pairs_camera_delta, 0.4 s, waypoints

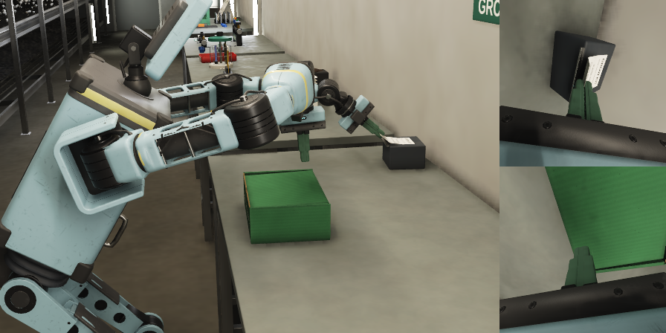R 139 -26 1750, 10 94 32, -99 12 -3, 0. L 404 -104 2157, 79 59 17, 62 -75 -23, 0. Base. Camera 635, -3 -96 -29

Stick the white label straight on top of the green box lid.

R: position x=-1 y=-1 z=+0 rotation rx=+0.0 ry=+0.0 rz=-0.1 | L: position x=-49 y=-68 z=-20 rotation rx=+0.0 ry=+0.0 rz=+0.0 | base forward=+0 left=+0 turn_left=+0.0
